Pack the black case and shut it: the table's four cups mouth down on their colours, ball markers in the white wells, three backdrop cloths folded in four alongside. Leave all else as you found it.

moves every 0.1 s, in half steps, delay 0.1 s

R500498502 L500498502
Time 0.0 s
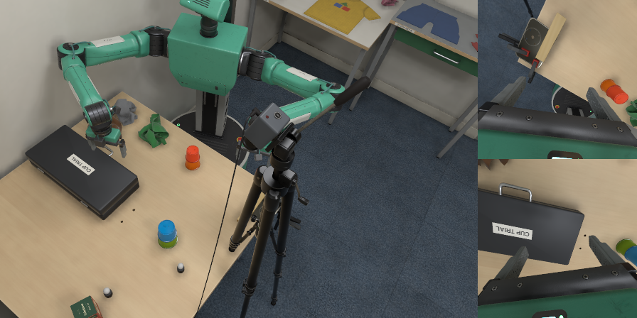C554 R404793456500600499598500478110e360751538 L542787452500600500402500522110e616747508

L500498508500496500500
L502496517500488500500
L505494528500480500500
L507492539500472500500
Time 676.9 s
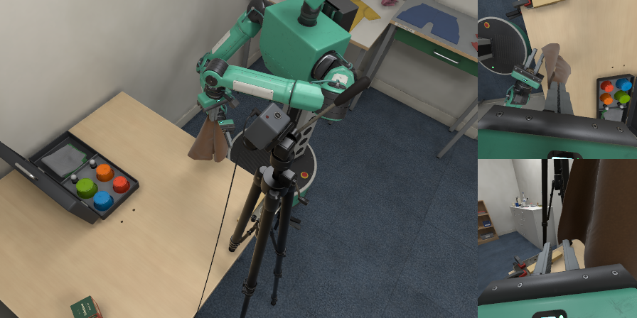C554 R518800476528501404405491472021e492819619 L501751471500600500418500442002e590691445

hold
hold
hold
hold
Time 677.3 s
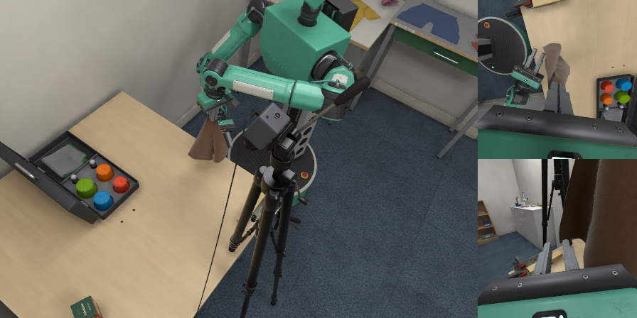C554 R518800476528501404405491472021e492819619 L501751471500600500418500442002e590691445

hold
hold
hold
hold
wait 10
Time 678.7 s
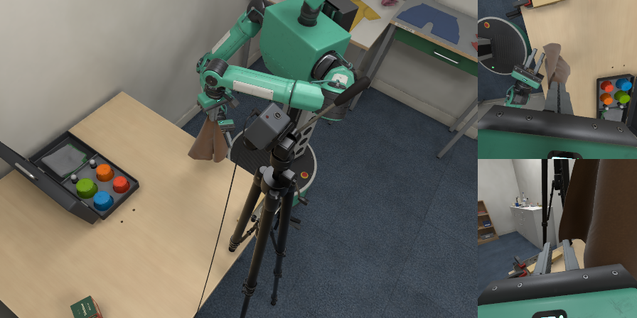C554 R518800476528501404405491472021e492819619 L501751471500600500418500442002e590691445

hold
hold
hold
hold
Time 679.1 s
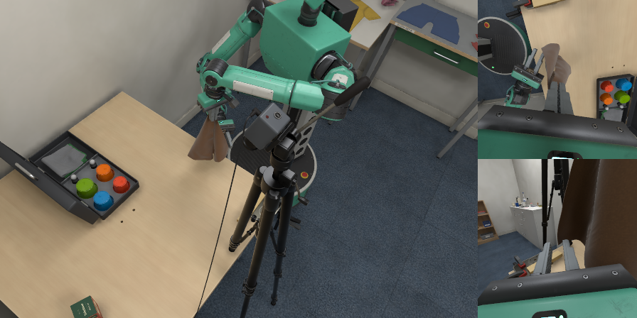C554 R518800476528501404405491472021e492819619 L501751471500600500418500442002e590691445

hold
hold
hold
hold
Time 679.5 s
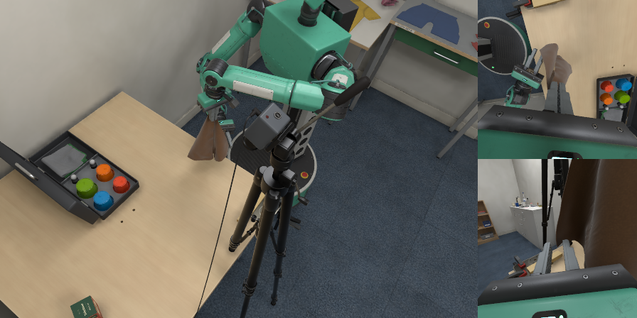C554 R518800476528501404405491472021e492819619 L501751471500600500418500442002e590691445

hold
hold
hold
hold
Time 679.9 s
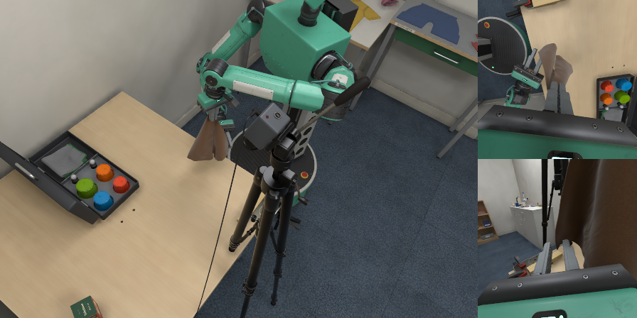C554 R518800476528501404405491472021e492819619 L501751471500600500418500442002e590691445

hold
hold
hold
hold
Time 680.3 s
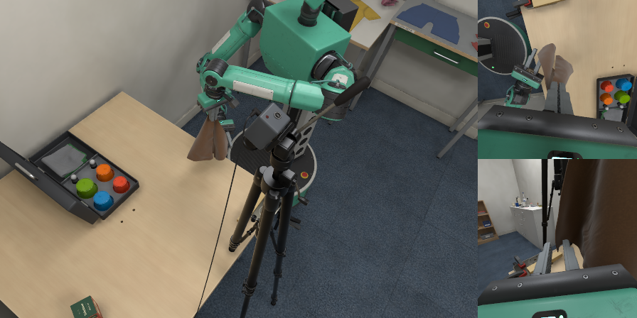C554 R518800476528501404405491472021e492819619 L501751471500600500418500442002e590691445

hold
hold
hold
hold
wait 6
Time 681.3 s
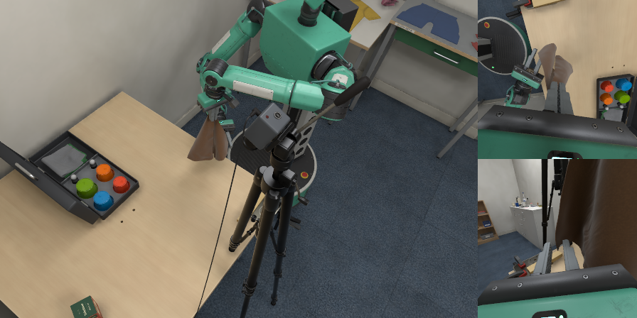C554 R518800476528501404405491472021e492819619 L501751471500600500418500442002e590691445

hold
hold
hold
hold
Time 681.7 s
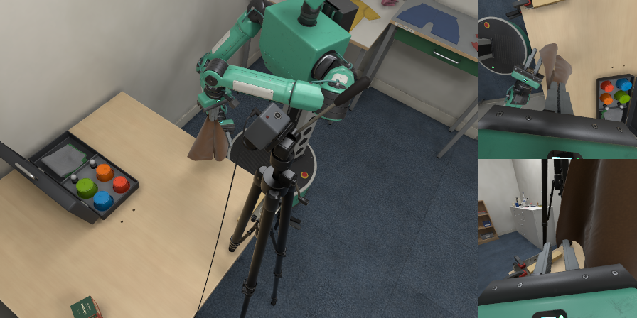C554 R518800476528501404405491472021e492819619 L501751471500600500418500442002e590691445

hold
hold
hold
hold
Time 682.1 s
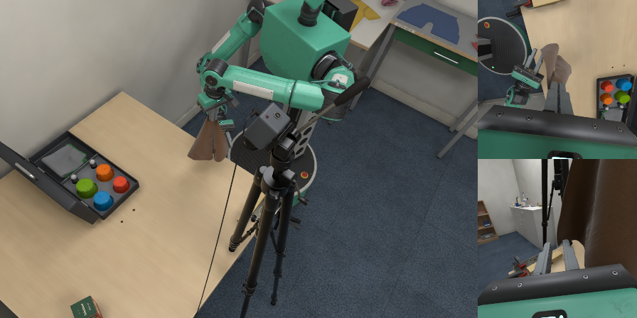C554 R518800476528501404405491472021e492819619 L501751471500600500418500442002e590691445

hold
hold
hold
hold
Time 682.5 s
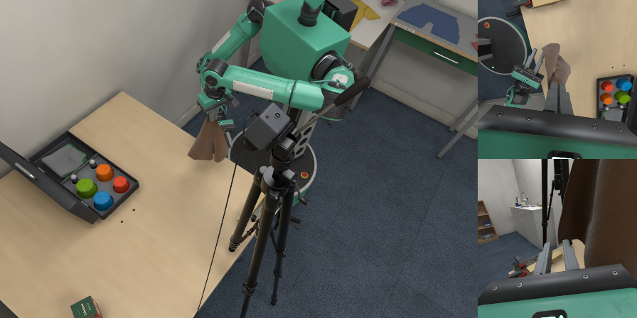C554 R518800476528501404405491472021e492819619 L501751471500600500418500442002e590691445

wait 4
R502498500
R503498497
R503498495
R501498494e488490491
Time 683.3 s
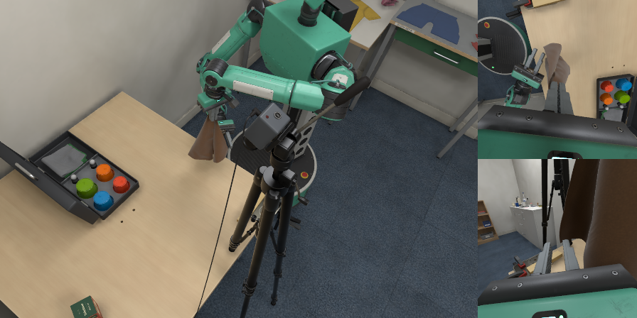C554 R518800475528501404405491472021e492819618 L501751471500600500418500442002e590691445

R501498494e488490491
R501498494e492492490
R503496495e496496491
R503496495e496496491
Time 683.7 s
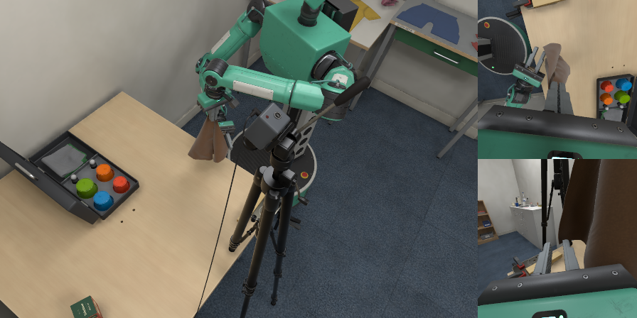C554 R518800474528501404405491472021e491818617 L501751471500600500418500442002e590691445

R501498494e497496489
R501498494e497496489
R501498494e496496491
R503498497e498498493
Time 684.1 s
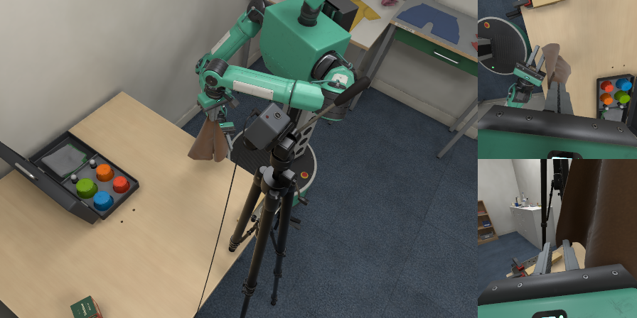C554 R518800472529501404405491471021e491818615 L501751471500600500418500442002e590691445

Re497498495
hold
hold
hold
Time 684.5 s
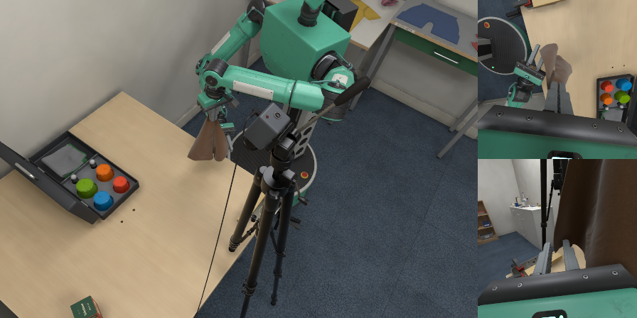C554 R518800471529501404405491472021e491818615 L501751471500600500418500442002e590691445

hold
hold
hold
hold
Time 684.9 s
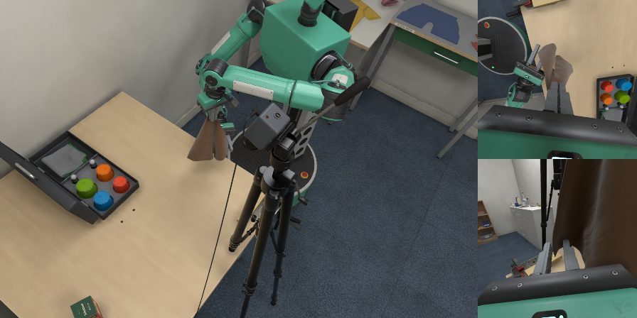C554 R518800472528501404405491472021e491818615 L501751471500600500418500442002e590691445

hold
hold
hold
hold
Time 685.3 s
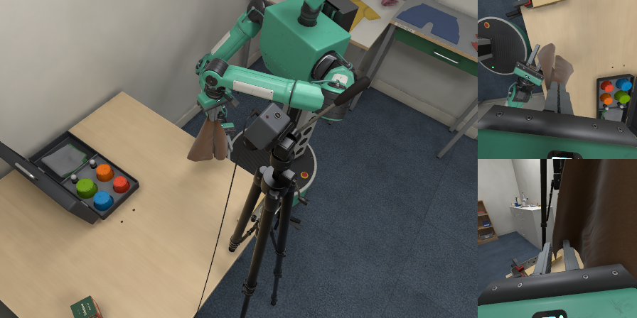C554 R518800472528501404405491472021e491818615 L501751471500600500418500442002e590691445

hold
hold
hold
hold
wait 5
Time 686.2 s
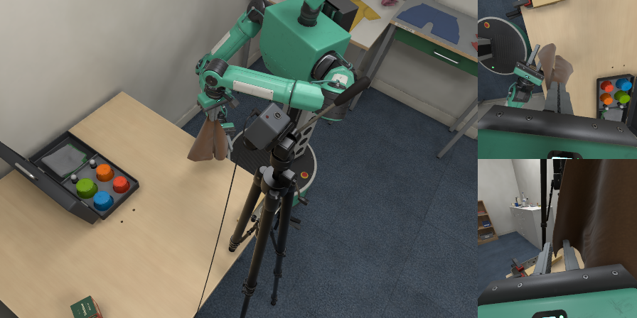C554 R518800472528501404405491472021e491818615 L501751471500600500418500442002e590691445

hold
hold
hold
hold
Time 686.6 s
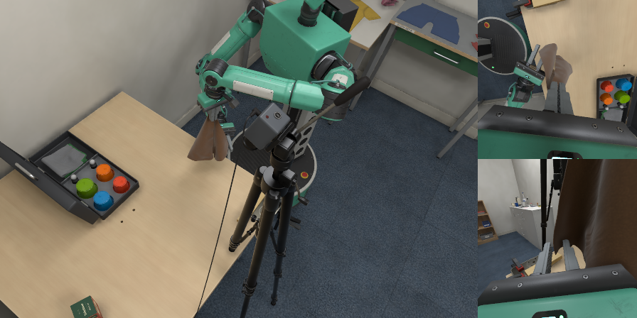C554 R518800472528501404405491472021e491818615 L501751471500600500418500442002e590691445

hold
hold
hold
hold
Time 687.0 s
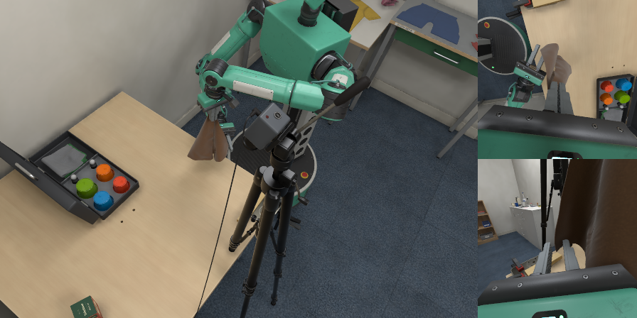C554 R518800472528501404405491472021e491818615 L501751471500600500418500442002e590691445

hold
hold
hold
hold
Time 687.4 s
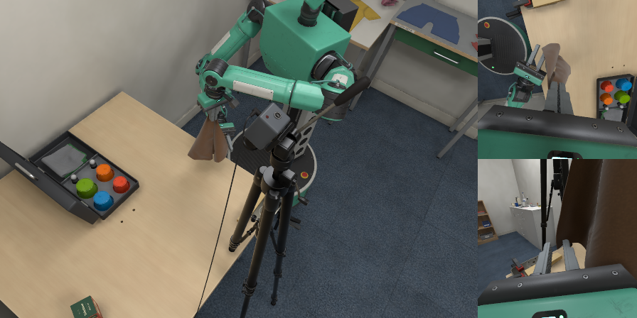C554 R518800472528501404405491472021e491818615 L501751471500600500418500442002e590691445

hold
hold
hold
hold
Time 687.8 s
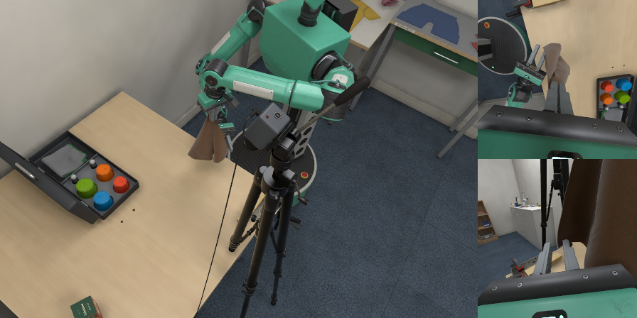C554 R518800472528501404405491472021e491818615 L501751471500600500418500442002e590691445

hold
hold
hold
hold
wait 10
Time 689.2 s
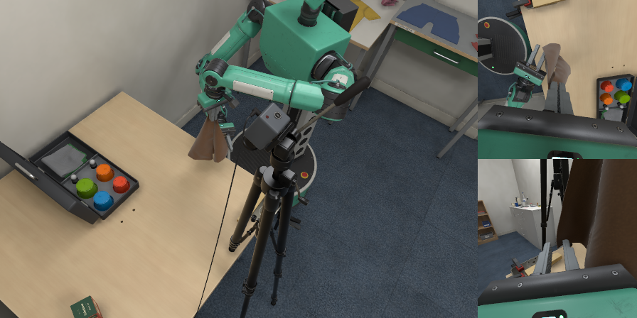C554 R518800472528501404405491472021e491818615 L501751471500600500418500442002e590691445

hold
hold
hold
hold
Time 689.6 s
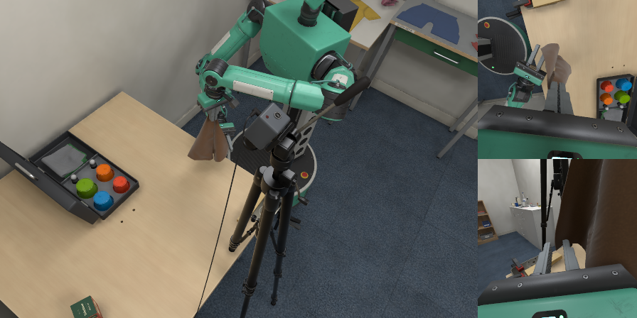C554 R518800472528501404405491472021e491818615 L501751471500600500418500442002e590691445

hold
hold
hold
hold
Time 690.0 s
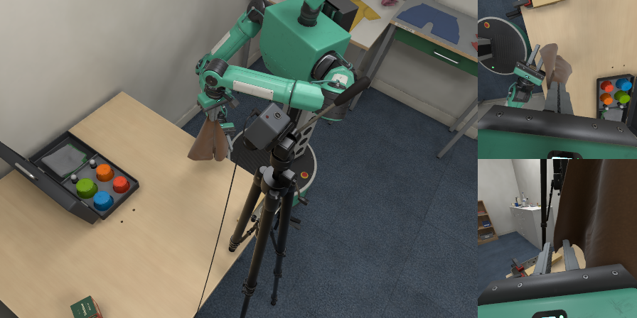C554 R518800472528501404405491472021e491818615 L501751471500600500418500442002e590691445

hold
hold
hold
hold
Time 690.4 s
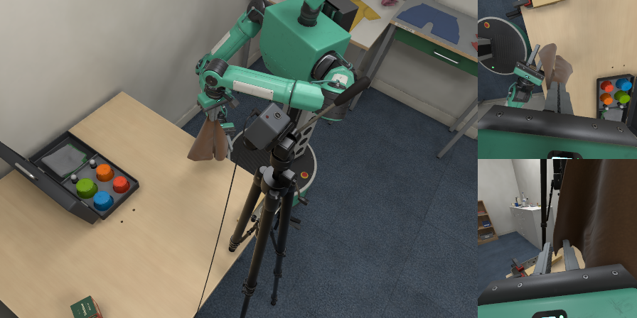C554 R518800472528501404405491472021e491818615 L501751471500600500418500442002e590691445

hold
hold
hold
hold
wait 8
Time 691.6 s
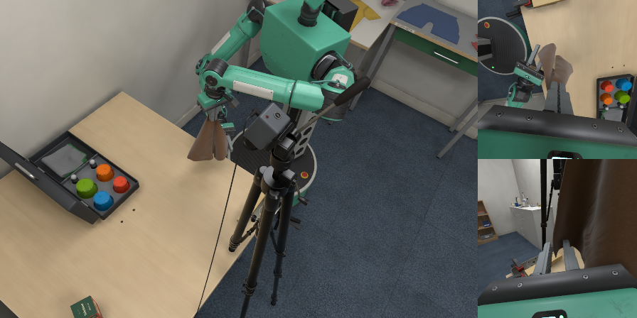C554 R518800472528501404405491472021e491818615 L501751471500600500418500442002e590691445

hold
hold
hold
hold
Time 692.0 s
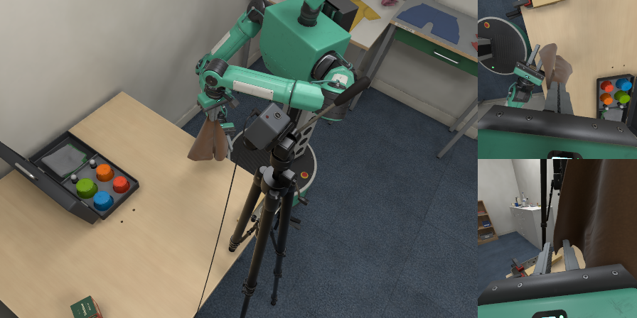C554 R518800472528501404405491472021e491818615 L501751471500600500418500442002e590691445

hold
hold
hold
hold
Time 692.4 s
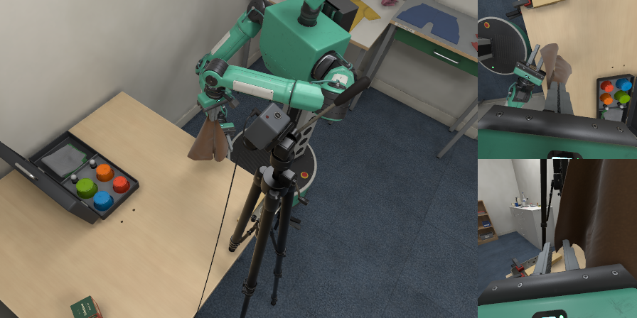C554 R518800472528501404405491472021e491818615 L501751471500600500418500442002e590691445

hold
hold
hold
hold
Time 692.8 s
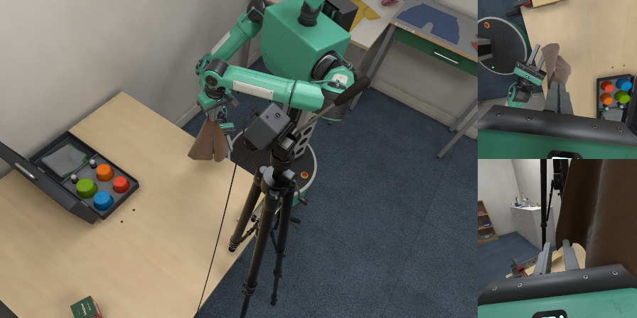C554 R518800472528501404405491472021e491818615 L501751471500600500418500442002e590691445

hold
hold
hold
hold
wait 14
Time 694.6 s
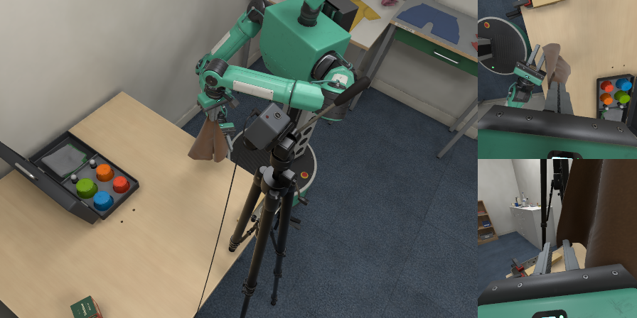C554 R518800472528501404405491472021e491818615 L501751471500600500418500442002e590691445

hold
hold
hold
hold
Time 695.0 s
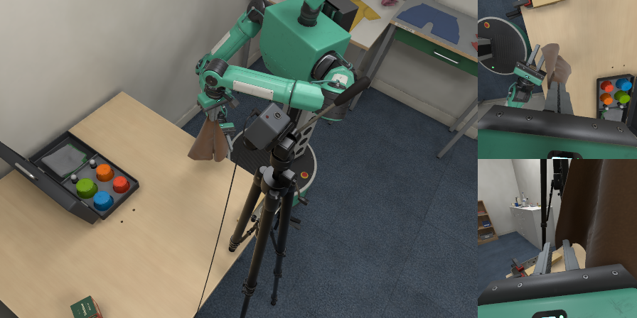C554 R518800472528501404405491472021e491818615 L501751471500600500418500442002e590691445

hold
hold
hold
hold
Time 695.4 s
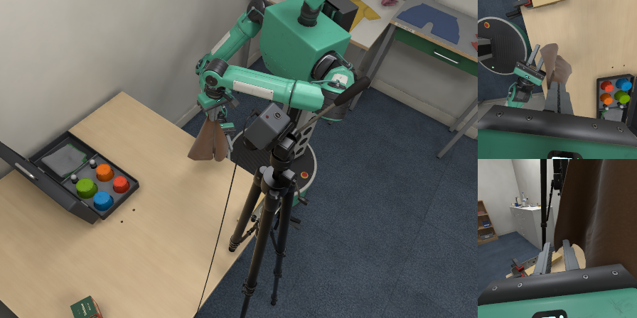C554 R518800472528501404405491472021e491818615 L501751471500600500418500442002e590691445

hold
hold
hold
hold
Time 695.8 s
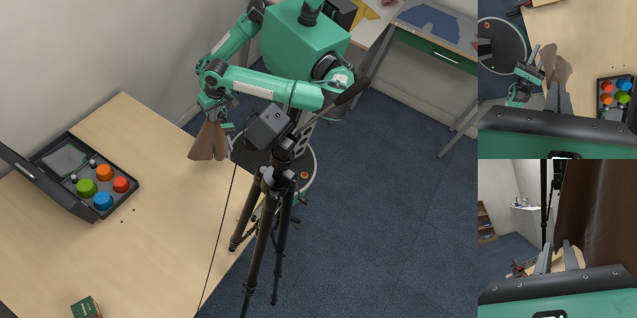C554 R518800472528501404405491472021e491818615 L501751471500600500418500442002e590691445

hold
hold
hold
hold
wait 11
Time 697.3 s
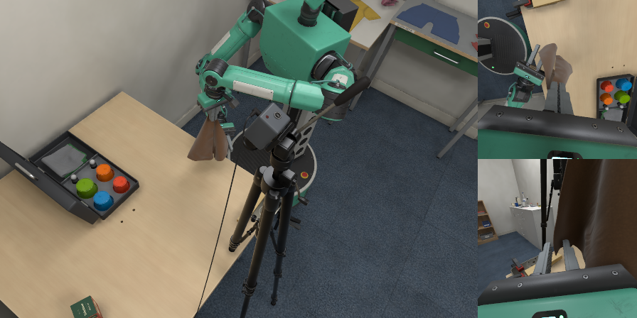C554 R518800472528501404405491472021e491818615 L501751471500600500418500442002e590691445

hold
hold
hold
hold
